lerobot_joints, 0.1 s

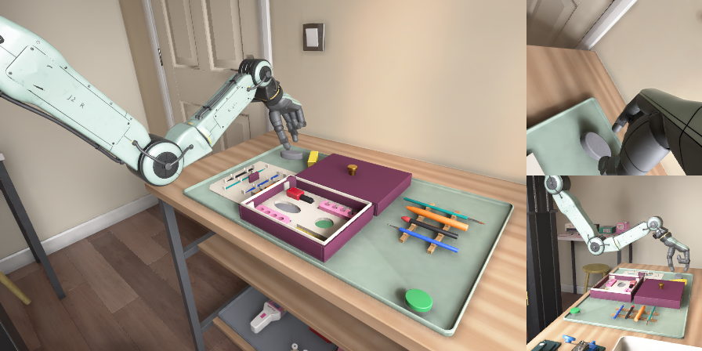R joints -14 30 89 0 -79 -24, 742 172 63, 15 -22 -96, 83 55 0, 29, tips 19 23 149, 20 89 150, 8 53 90, -13 48 80. Torso joints 574. Camera 206 -623 422, 42 79 -45, 86 -50 -7
{"j1.pos": -14.4, "j2.pos": 30.0, "j3.pos": 89.1, "j4.pos": -0.1, "j5.pos": -79.3, "j6.pos": -24.1, "grip.pos": 25, "thumb_x.pos": 19.3, "thumb_y.pos": 23.0, "thumb_z.pos": 148.6, "index_x.pos": 19.8, "index_y.pos": 89.5, "index_z.pos": 150.1, "middle_x.pos": 8.0, "middle_y.pos": 52.5, "middle_z.pos": 89.6, "ring_x.pos": -13.2, "ring_y.pos": 48.4, "ring_z.pos": 79.6, "t1.pos": 574.4}

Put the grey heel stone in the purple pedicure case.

{"j1.pos": -14.0, "j2.pos": 28.8, "j3.pos": 87.0, "j4.pos": 1.1, "j5.pos": -75.9, "j6.pos": -25.7, "grip.pos": 25, "thumb_x.pos": 19.3, "thumb_y.pos": 22.7, "thumb_z.pos": 148.6, "index_x.pos": 19.7, "index_y.pos": 89.5, "index_z.pos": 149.4, "middle_x.pos": 8.2, "middle_y.pos": 52.4, "middle_z.pos": 89.9, "ring_x.pos": -13.2, "ring_y.pos": 48.4, "ring_z.pos": 80.3, "t1.pos": 574.4}
